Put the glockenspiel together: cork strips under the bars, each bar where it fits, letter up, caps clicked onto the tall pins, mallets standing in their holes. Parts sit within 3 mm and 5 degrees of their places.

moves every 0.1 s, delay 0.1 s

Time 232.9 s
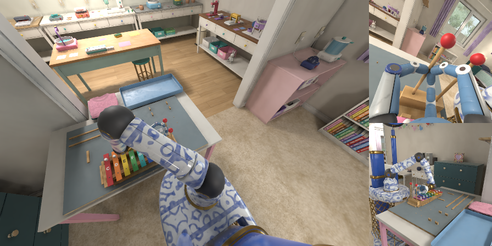C554 R476642346589498545545502411004t500487633i507505633m493505633e452570301

Ri497497498m502497498
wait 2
Ri498497498
Rt500499499i502499498m498500498
Rt500494499i508504499m491504499
Rt500490501i513506500m487506500
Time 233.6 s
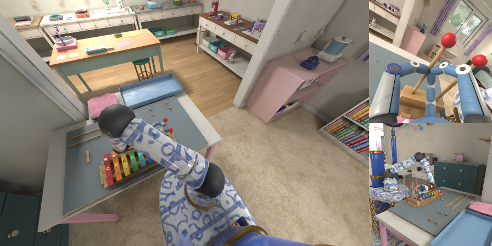C554 R476642346589500545545500411006t500486632i508506632m493506632e453569301

Rt500491501i512506501m488506501
hold
hold
hold
hold
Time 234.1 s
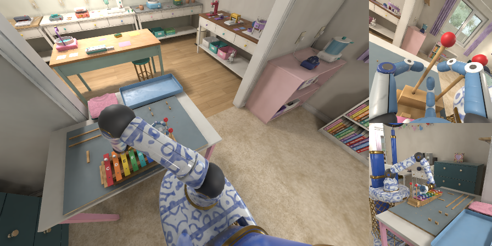C554 R476642346589500545545500411032t500476633i521512633m479512633e453569301

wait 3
R501500500t500507500i495497500m505497500
R501499500
R501498501
R501498501t500504499i495497499m505497499
Rt500503500i495497500m505497500
Rt500503500i495497500
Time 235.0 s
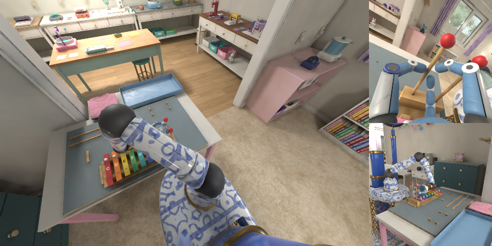C554 R477641347589500545545500411019t500483633i516509633m485509633e453569301

Rt500504500i495498500m504498500
Rt500505500i495497500m505497500
Ri495497500
Rt500499499i495496499m505497499
Ri494496498m505496499
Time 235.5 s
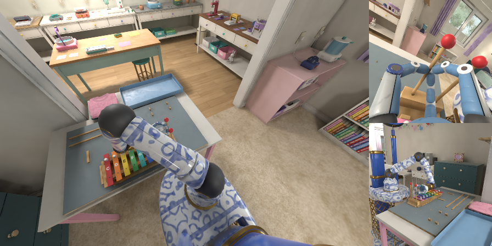C554 R477641347589500545545500411007t500488634i509506634m491506634e454569301

R501500500i495496498m505496499
Rt500504498i497498497m502498497
Rt500507497i495497495m504497495
hold
Ri495496495m505496495
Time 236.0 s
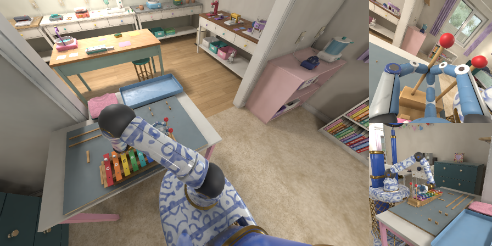C554 R477641347589500545545500411004t500487633i506505633m493505633e453569301

Rt500506497i494495494
Rt500507497m506495495
hold
R498500499t500505497i495495495m505496496
R497500498i496495496m504496497
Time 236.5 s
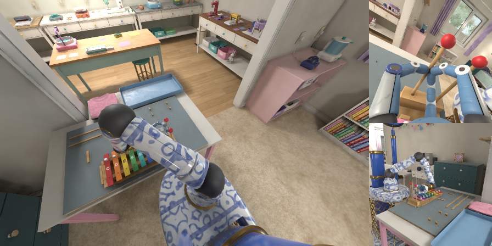C554 R477641347589500545545500411004t500487633i506506633m493506633e453569301

R497500497t500504498i497496496m503496497
R497500497i497496497
Rt500503498m502497497
Ri498496497
hold
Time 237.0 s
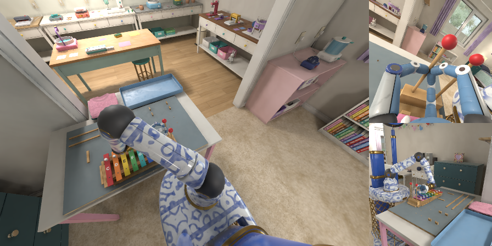C554 R475641346589500545545500411004t500487633i506506633m493506633e453569301

Rm502497498
Rt500503499i498497498
hold
R501500501
R502500502
R502500502
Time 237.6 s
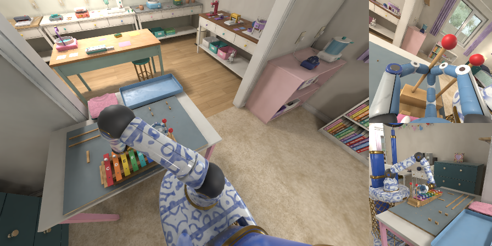C554 R476641346589500545545500411004t500487633i506506633m493506633e453569301

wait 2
Rm501497498
Rt500499499i502499499m498499499
Rt500493500i509503500m491503500
Rt500489501i514506500m487506500
Rt500491500i513506500m488506500
hold
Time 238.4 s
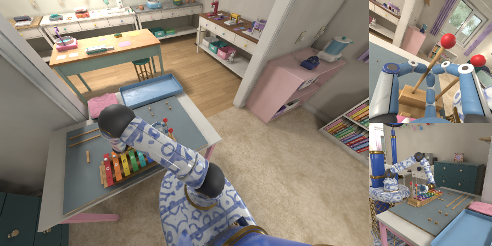C554 R476641346589500545545500411017t500481633i513508633m487508632e453569301

hold
Ri501501500
hold
hold
hold
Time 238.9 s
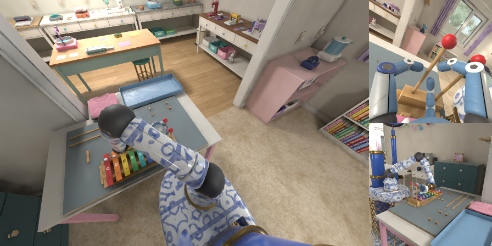C554 R476641346589500545545500411032t500476633i521512633m479512632e453569301

hold
hold
R493499496t500496500i503502500m497502500
R484498493t500491501i508505501m492505502
R471495491t500488506i512507507m489507507e488507480
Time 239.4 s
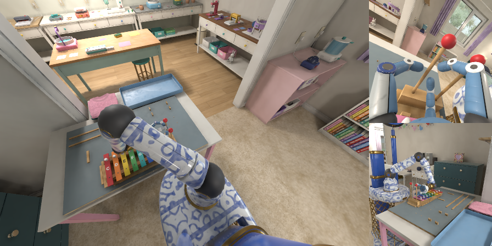C554 R474641345589500545545500411035t500474632i522513633m478513632e452570300

R462491495t500490507e484510472
R462485514499500502500e491507486
R472481536497500507500t500496503e504498507
R490481548491500519500t500499500e523474519
R505485546485500530500t500498501
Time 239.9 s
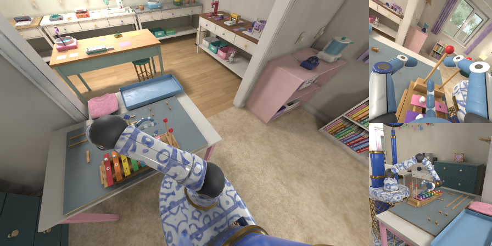C554 R458635352589509544544500410060t500462640i533519640m468519639e452568297

R516489540482499536500t500501499
R521493535481499539500
R522495531481500539500t500501499
R522496530481500538500
R522496530481500539500
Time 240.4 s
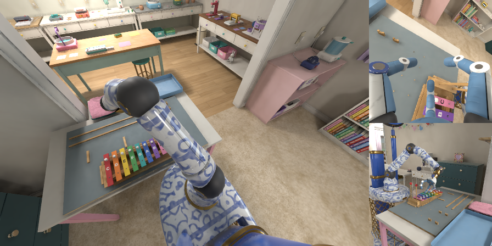C554 R465633370567567532544499410060t500463639i533519640m468519639e476548305

R522496529482500537500
R518497525486500531500
R513500519490500523500e533498515
R510502514491500518500e539503522
R510505512492500515500e544507526
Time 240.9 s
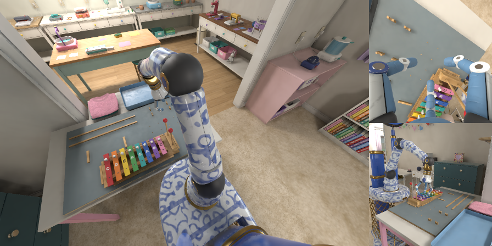C554 R473633383515599507545500411060t500462639i533519640m468519639e504541315

R508508509494501512500e538509523
R504508505497501508500e526508515
R501505502
R501502500499500501500
hold
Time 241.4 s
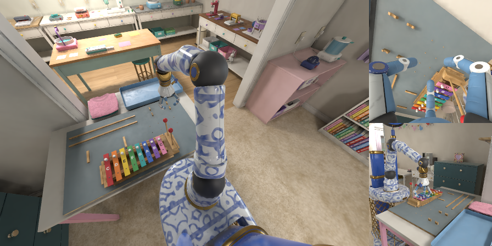C554 R475636387500600500544500410060t500462639i533519640m468519639e515544322

hold
hold
hold
hold
hold
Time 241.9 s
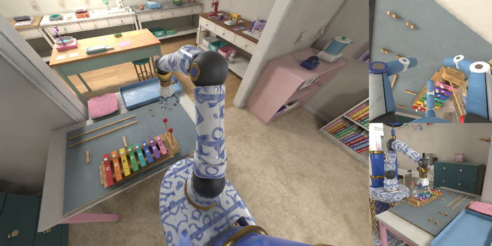C554 R475636386500600500544500410060t500462639i533519640m468519639e515544322

hold
hold
hold
hold
hold
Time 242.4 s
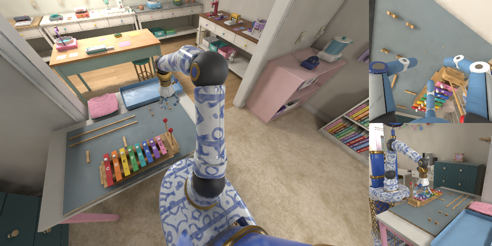C554 R475636386500600500544500410060t500462639i533519640m468519639e515544322

done
